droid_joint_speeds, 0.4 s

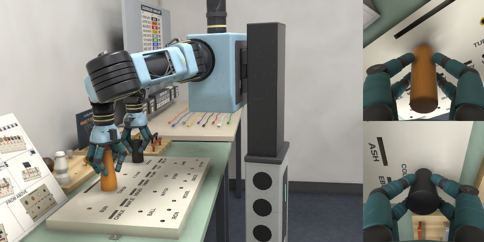R joints 84 17 -101 108 -99 80 -98, 358 7 881, -1 0 -100, 98 17 -1, 21, tips 19 -18 130, 19 18 131, -19 18 130, -19 -18 131. L joints 76 84 -95 139 -105 79 -55, 311 274 893, 0 0 -100, -36 -93 0, 26, tips 19 21 130, 19 -21 131, -19 -21 131, -19 22 131. Torso joints 708. Base. Camera -294 1181 1238, 37 -91 -19, -93 -37 -4

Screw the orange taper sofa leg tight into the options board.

[-0.11, 0.03, 0.10, 0.00, -0.08, 0.08, 2.04, 0.95, 0.000, 0.000, 0.000, 0.000, 0.000, 0.000, 0.000, 0.000, 0.000, 0.000, 0.000, 0.000, -0.08, 0.00, 0.08, -0.01, 0.01, 0.01, 2.07, 0.77, 0.000, 0.000, 0.000, 0.000, 0.000, 0.000, 0.000, 0.000, 0.000, 0.000, 0.000, 0.000, 0.000, 0.000, 0.000, 0.000]
